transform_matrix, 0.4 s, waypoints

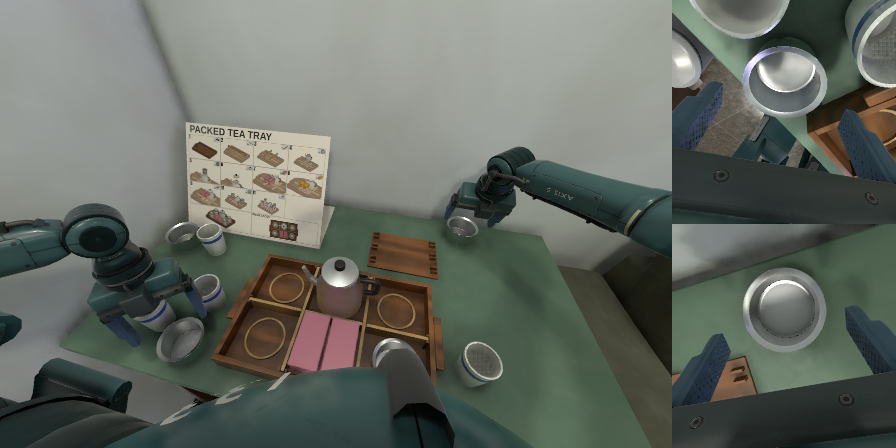R 666 -214 88, 34 -2 -94, -5 -100 0, 99. L 230 361 91, -15 -13 -98, 67 -74 0, 99. Base. Camera 110 19 527, 71 17 -69, 24 -97 0
right matrix: 0.939 -0.053 0.339 0.666 -0.049 -0.999 -0.021 -0.214 0.340 0.003 -0.940 0.088; gripper: 0.099
left matrix: 0.726 0.672 -0.148 0.230 0.658 -0.741 -0.134 0.361 -0.200 0.000 -0.980 0.091; gripper: 0.099
base: 0.000 0.000 0.000

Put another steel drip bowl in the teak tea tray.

right matrix: 0.940 -0.048 0.338 0.666 -0.044 -0.999 -0.019 -0.214 0.338 0.003 -0.941 0.089
left matrix: 0.720 0.679 -0.143 0.224 0.666 -0.735 -0.130 0.356 -0.193 -0.001 -0.981 0.057; gripper: 0.095
